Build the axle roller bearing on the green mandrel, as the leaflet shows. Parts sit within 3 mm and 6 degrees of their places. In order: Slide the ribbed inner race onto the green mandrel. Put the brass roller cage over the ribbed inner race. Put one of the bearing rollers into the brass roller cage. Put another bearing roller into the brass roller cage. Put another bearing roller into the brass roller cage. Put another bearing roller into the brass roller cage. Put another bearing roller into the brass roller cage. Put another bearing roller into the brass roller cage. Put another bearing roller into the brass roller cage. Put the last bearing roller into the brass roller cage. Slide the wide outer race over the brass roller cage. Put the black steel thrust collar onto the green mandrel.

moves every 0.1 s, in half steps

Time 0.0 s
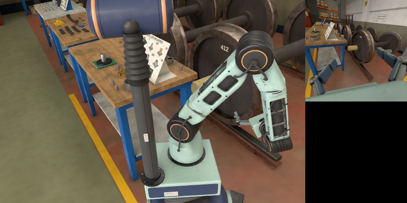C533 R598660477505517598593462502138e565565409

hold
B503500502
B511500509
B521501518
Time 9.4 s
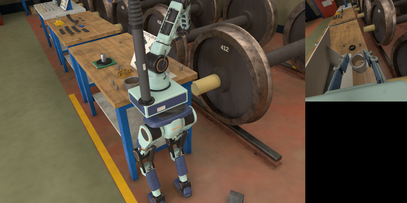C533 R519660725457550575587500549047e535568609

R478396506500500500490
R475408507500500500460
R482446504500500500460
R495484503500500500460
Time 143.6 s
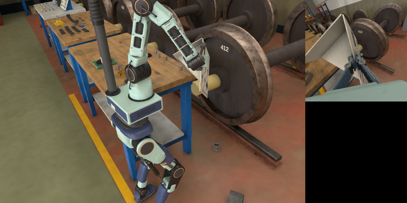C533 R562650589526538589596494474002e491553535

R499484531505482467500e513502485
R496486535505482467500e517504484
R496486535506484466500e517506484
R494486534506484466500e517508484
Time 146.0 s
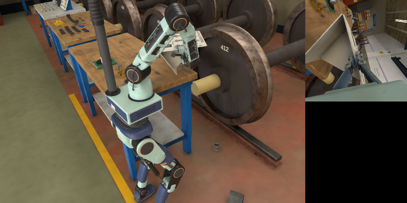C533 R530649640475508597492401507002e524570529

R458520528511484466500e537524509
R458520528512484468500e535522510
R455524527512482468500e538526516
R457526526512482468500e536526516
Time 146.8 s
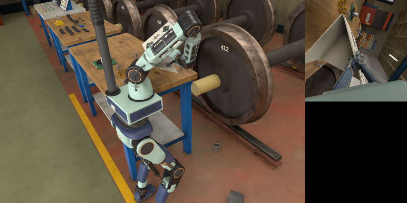C533 R510661652455512588446417484002e539582538

R461534520512482468500e531532523
R461538520514482469500e532534527
R463542519514484469500e532536527
R464544519513484470500e530536528
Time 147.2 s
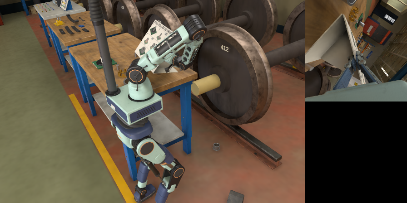C533 R501670656446517583431435469002e545589545

R472538515512486473500e523528522
R479530512510490478500e517524518
R485520507508494488500e514518511
R493512503506496493500e511514504
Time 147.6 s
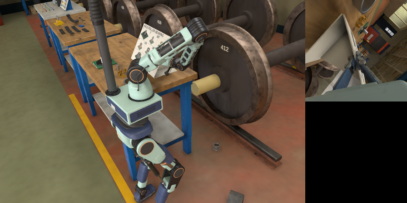C533 R496677659443522579424449460002e549593550

Re507510497
hold
hold
hold
hold
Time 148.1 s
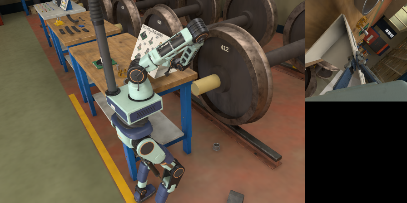C533 R496678659443523579424450459002e549593550

R500502500
R500506500
R500508500
R500510500
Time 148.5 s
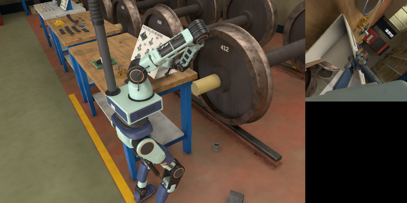C533 R496680659443523579424450459002e550595550

R500510500
R500510500
R499508498
R499508498
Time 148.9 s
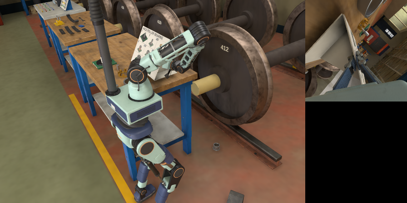C533 R496682659443523579424450459002e551597551

R500508500
R500508500
R500510500
R500510500
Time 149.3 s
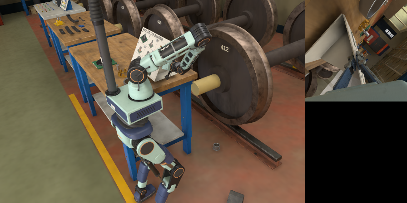C533 R496684659442523579424450459002e552600551

R500508500
R500508500
R502510499
R502510499
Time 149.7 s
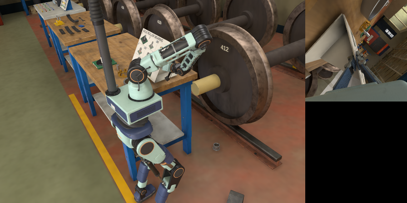C533 R496687659442523579424450459002e553602552

R500510500
R500508500
R500508500
R500510500
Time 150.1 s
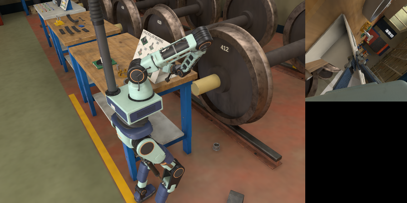C533 R496689659442523579424450459002e554604552

R500508500
hold
R500498500
hold
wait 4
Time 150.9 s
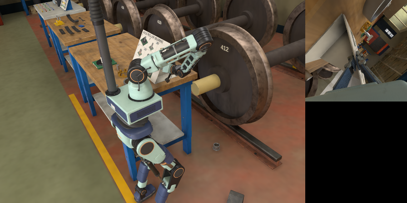C533 R496689660442522579424450458002e555605552

R501500497499500498538
hold
hold
hold
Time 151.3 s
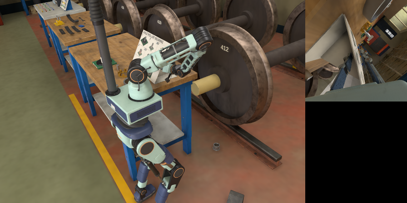C533 R496689659443523579424450459038e554604552

hold
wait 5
R501500497
R506498493
R514494483
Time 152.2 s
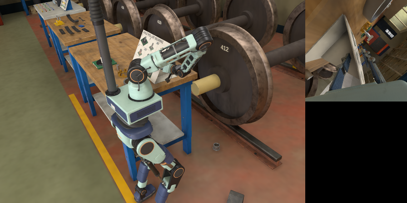C533 R497689659443523579424451459044e554604551

R522492470
R526490461
R530488455
R532486455
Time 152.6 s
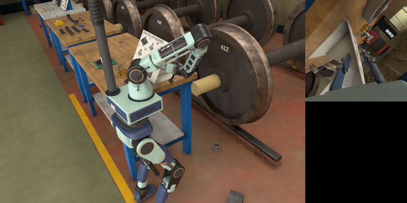C533 R502687652443523579423451459044e551598546

R532486455
R528490461
R524492467
R518492476
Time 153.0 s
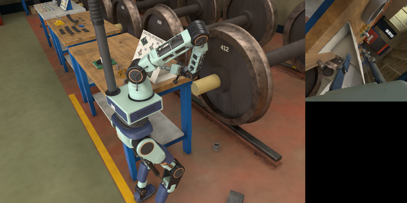C533 R509684642443523579423451459044e548593540

R511496486
R506498493
hold
hold
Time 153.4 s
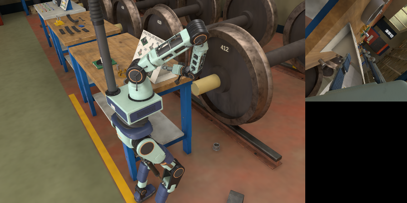C533 R511684640443523579424451459044e547592539

hold
R507496501495502503540
R518488501488506508540
R527482501479510512540
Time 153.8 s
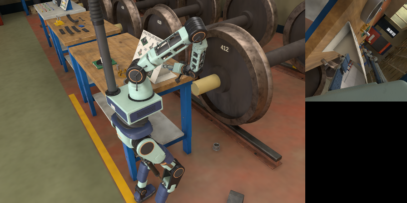C533 R513683640444525579424447463053e545589540

R533480500473512513533
R536480497469512514500
R535480495467514515500
R532482494467514515500
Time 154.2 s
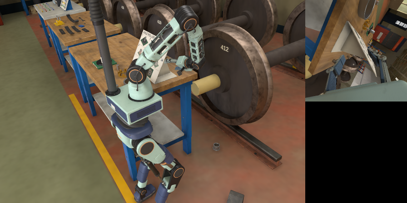C533 R520678639448537577428433484086e535576545

R529484491469514514500
R528486489469516514500
R526486490469516514500
R526490490469516514500
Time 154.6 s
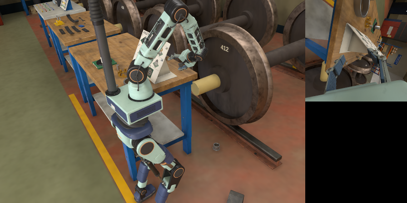C533 R527674637453552571436424513086e525567550

R526492490468516512500
R526492490468516512500
R525494493467518511500
R526496495467520511500
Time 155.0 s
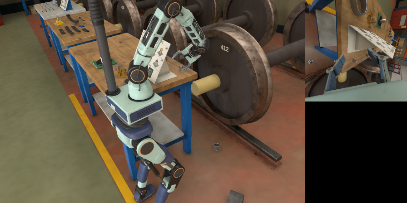C533 R533673635457565563446426539086e517562554

R525498497469520510500
R526500499468520508500
R524504500469522505500
R523506503469522505500
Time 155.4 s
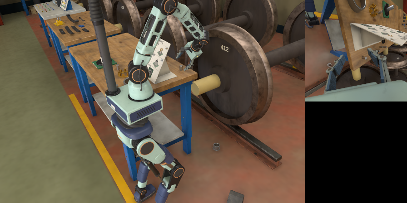C533 R539673635462576553459435564086e513560559

R521510503469522505500
R519514502469524503500
R514516502470524501500
R513518500471524498500
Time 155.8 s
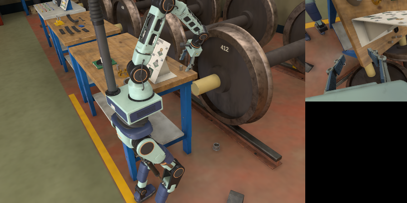C533 R543676635469586540473452583086e511560564

R511520499471524498500
R505520496470524496500
R503520492471524494500
R502520490470524492500
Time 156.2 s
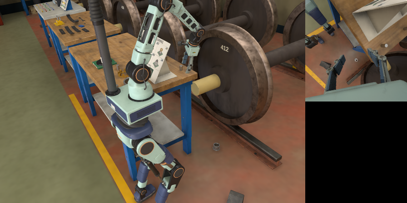C533 R544681634478594524489473596086e508560570

R501522488472524491500
R500520487473524488500
R500520485474526486500
R501518484476526482500
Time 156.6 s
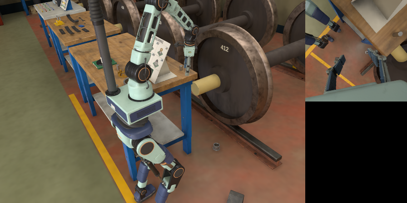C533 R544685632489599510504491600086e503560577

R501520484478526481500
R500522487482526480500
R501524488486528478500
R500532491490530478500
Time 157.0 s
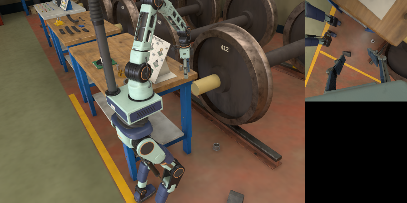C533 R545690628507600496527502596086e498560583

R497542495494530478500
R494558496502532479500
R490572498507532481500
R489592494514532487500
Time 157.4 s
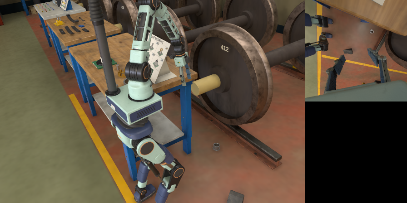C533 R543704628519598495549495587086e494563592

R490600492518532492500
R494606483521532493500
R499604478521532493500
R504602470522532494500
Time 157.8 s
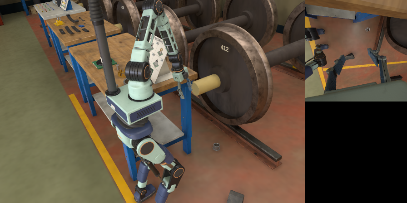C533 R542728624524597504568480571086e497575607

R507598468522532496500
R502592471522532501500
R494588478524530504500
R489578490525528511500e597572486
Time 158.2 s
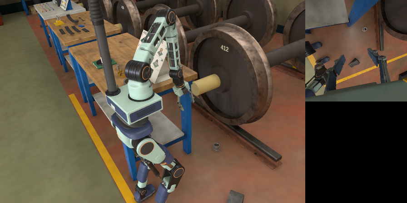C533 R542748618525596515582471549086e514591613

R483570497525526515500
R481562502524526518500
R481558507522524519500
R482554508521524521500
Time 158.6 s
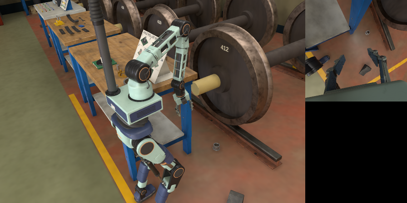C533 R538762619516595526594476526086e534606606

R483550506522524523500
R487548501522522523500
R489548496520520524500e571572406
R491542491515518524500
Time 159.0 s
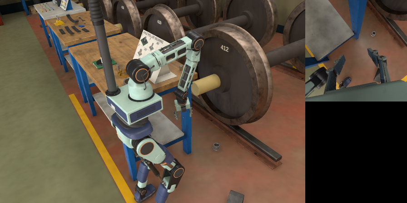C533 R535773618506592538599491507086e551621589

R493534485511514519500
R496524486508508512500
R498516490505504506500
R499508494502502504500
